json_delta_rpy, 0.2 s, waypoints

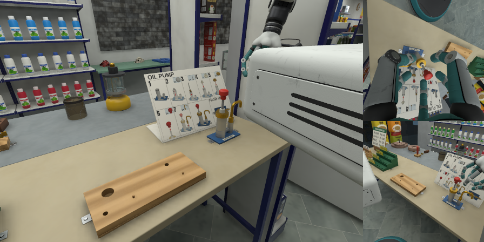R 563 -146 275, -12 35 -93, 31 90 30, 60, tips 0 -38 146, 36 -12 146, 22 31 147, -22 31 147, -36 -12 147. Camera -13 351 420, 86 -30 -42, -33 -94 -1

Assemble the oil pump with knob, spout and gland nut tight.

{"done": true}
